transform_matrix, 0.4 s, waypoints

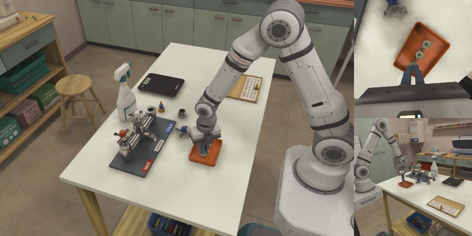R 468 -23 52, 0 0 -100, -79 -62 0, 9. Base. Camera 279 728 900, 28 -70 -66, -93 -36 -1
matrix: 0.616 -0.788 0.000 0.468 -0.788 -0.616 0.003 -0.023 -0.002 -0.002 -1.000 0.052; gripper: 0.009
base: 0.000 0.000 0.000

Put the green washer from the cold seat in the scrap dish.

matrix: 0.616 -0.788 0.010 0.468 -0.788 -0.616 -0.001 -0.023 0.007 -0.007 -1.000 0.034; gripper: 0.007
base: 0.000 0.000 0.001
